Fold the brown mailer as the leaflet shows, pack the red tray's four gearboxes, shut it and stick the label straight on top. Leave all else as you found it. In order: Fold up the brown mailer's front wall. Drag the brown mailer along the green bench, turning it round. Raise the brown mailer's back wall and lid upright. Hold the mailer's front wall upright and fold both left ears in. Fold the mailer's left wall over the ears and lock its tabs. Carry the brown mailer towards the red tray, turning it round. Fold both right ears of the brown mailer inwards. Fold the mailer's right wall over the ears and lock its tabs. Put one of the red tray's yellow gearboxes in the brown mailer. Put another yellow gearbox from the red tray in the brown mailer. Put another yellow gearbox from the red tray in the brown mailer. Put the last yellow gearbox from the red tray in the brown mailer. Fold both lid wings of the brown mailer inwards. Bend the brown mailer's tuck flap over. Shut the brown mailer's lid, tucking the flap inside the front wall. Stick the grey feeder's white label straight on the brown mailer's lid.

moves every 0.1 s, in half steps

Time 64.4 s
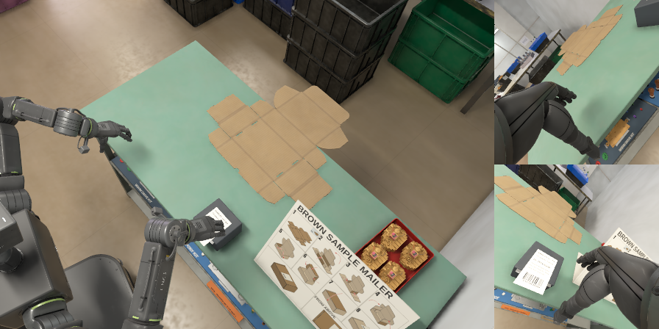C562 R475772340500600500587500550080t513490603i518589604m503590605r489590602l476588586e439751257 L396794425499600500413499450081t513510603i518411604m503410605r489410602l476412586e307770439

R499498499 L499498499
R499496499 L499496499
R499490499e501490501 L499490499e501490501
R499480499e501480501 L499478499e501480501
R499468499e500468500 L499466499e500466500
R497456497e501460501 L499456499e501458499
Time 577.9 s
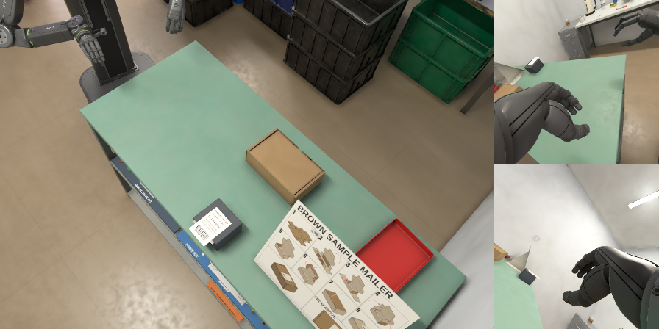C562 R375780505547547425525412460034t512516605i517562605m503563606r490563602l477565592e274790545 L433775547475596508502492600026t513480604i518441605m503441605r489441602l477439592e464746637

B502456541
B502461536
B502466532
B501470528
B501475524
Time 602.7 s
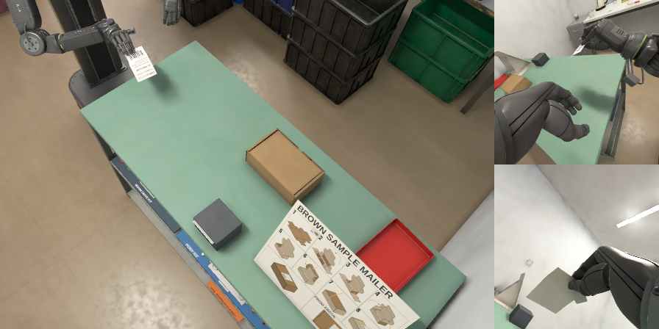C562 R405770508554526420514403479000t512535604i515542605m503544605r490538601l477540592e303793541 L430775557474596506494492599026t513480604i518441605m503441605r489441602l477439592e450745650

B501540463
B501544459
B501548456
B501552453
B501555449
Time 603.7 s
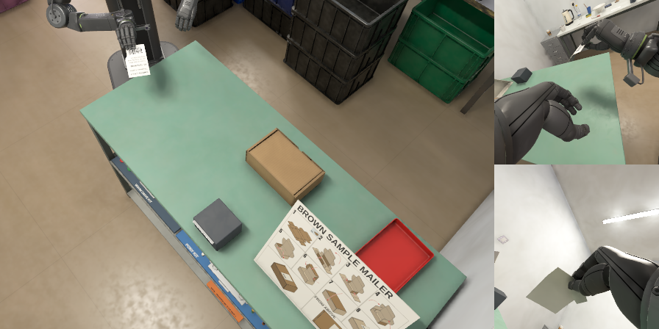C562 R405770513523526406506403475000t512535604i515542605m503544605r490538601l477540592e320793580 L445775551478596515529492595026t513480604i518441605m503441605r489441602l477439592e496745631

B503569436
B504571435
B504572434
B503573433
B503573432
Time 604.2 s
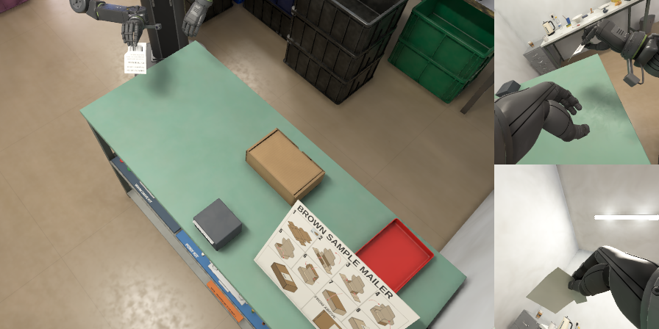C562 R406770517500526403500403474000t512535604i515542605m503544605r490538601l477540592e340793602 L454775544482596520550492586026t513480604i518441605m503441605r489441602l477439592e522745610

B503573432
B504573432
B504573432
B503573432
B503572433
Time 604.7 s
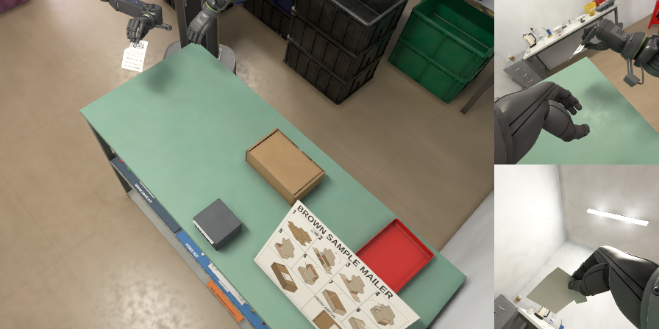C562 R407770521476526406494403475000t512535604i515542605m503544605r490538601l477540592e364793619 L460775535487596523570492571026t513480604i518441605m503441605r489441602l477439592e543745582

B503571435
B503569437
B503567438
B503565439
B503563441
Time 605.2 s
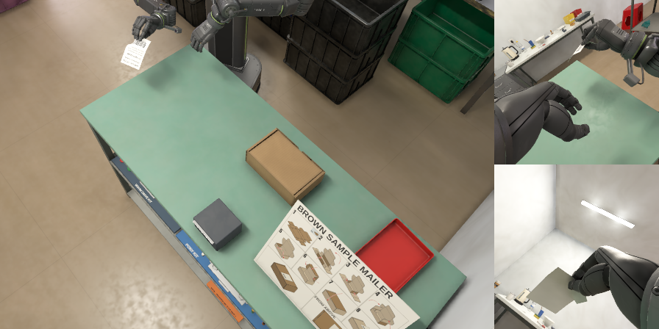C562 R410770523458526413489403477000t512535604i515542605m503544605r490538601l477540592e390793629 L465775526492596525583492555026t513480604i518441605m503441605r489441602l477439592e556745552

B502560444
B502557447
B501554450
B501551453
B501548456
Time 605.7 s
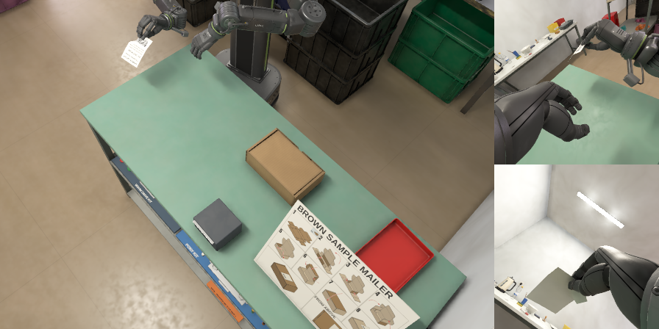C562 R412770525442526423484403480000t512535604i515542605m503544605r490538601l477540592e413793633 L466775517498596526592492538026t513480604i518441605m503441605r489441602l477439592e561745526

B501544459
B501540463
B501536467
B501532471
B500527474
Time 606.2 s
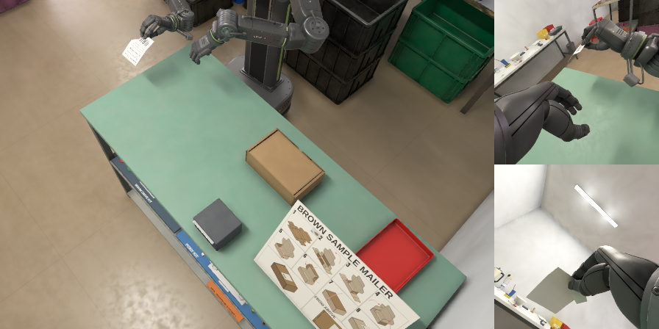C562 R414770526431526432482403482000t512535604i515542605m503544605r490538601l477540592e428793633 L467775510501596527597492524026t513480604i518441605m503441605r489441602l477439592e562745508

B500523478
B500518483
B500514487
Rt502516493i501488495 B500509492
B500505496
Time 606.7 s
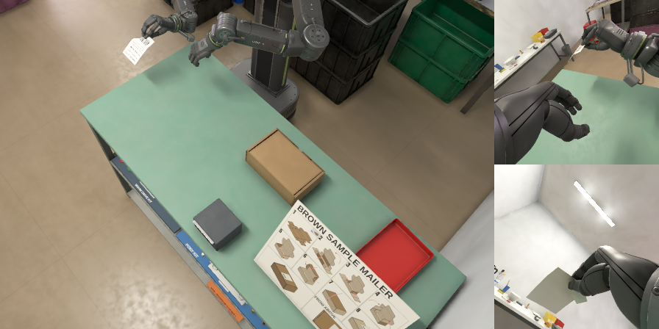C562 R415770527427526437481403483000t511535604i515542605m503544605r490538601l477540592e435793632 L466775508503596526598492519026t513480604i518441605m503441605r489441602l477439592e561745500

B500503499
B499507500
B498513500
B496520500
B495527500
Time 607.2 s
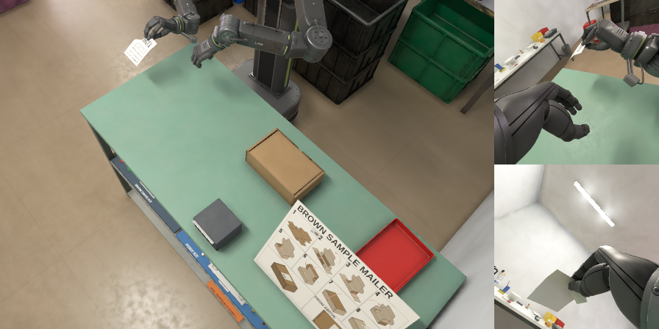C562 R418770524427526437480403483000t511534604i515541605m503544605r490538601l477540592e440793629 L470775505503596526598492518026t513480604i518441605m503441605r489441602l477439592e566745496

B495534500
B494539500
B493544500
B492550500
B491555500
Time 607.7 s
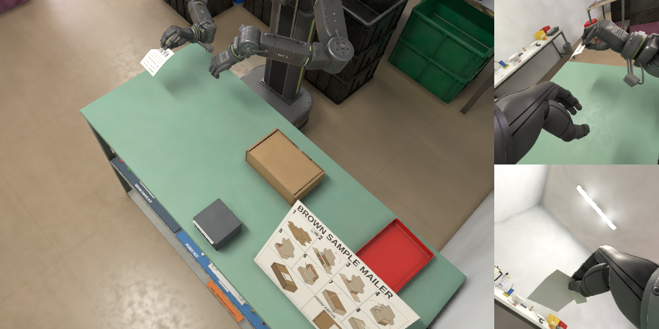C562 R436770512427526437480403483000t511534604i515541605m503544605r490538601l477540592e457793617 L487775493503596526598492518026t513480604i518441605m503441605r489441602l477439592e583745484

B490559500
B490562500
B490565500
B489567500
B489569500
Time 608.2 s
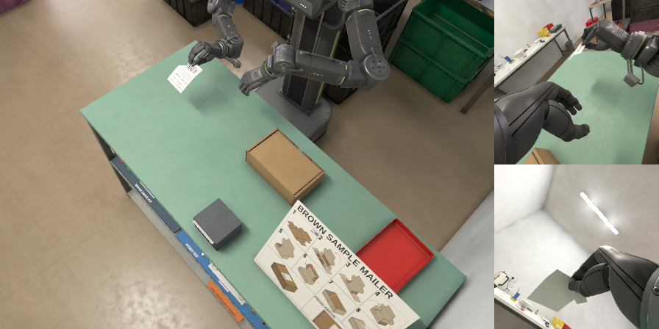C562 R463770492427526437480403483000t511534604i515541605m503544605r490538601l477540592e484793598 L514775474503596526598492518026t513480604i518441605m503441605r489441602l477439592e610745465

B489570500
B489571500
B488571499
B489570499
B489569500
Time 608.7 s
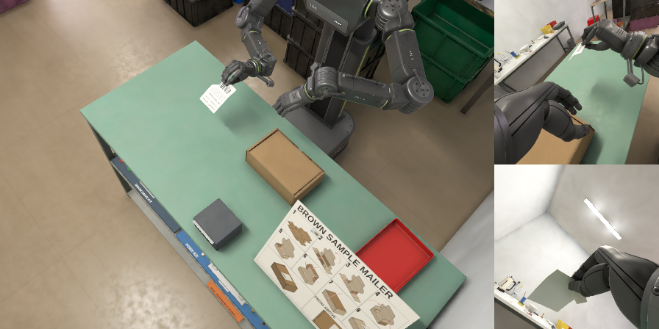C562 R493770471427526437480403483000t511534604i515541605m503544605r490538601l477540592e514794577 L545775452503596526598492518026t513480604i518441605m503441605r489441602l477439592e640745444

B489567501
B490564500
B491560500
B491556500
B491552500
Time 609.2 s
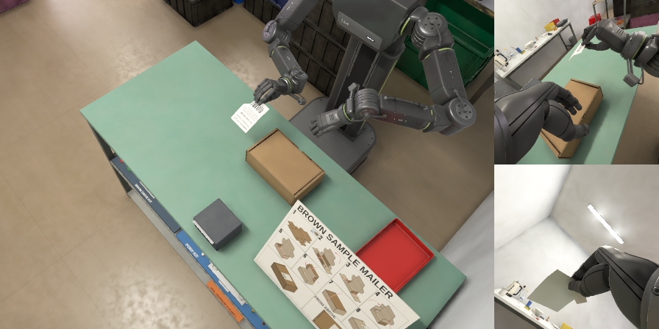C562 R520770452427526437480403483000t511534604i515541605m503544605r490538601l477540592e541793558 L572775433503596526598492518026t513480604i518441605m503441605r489441602l477439592e666745424

B492547500
B493542500
B494536500
Rt504518493i502490496m500496498 B495531500
B496524500
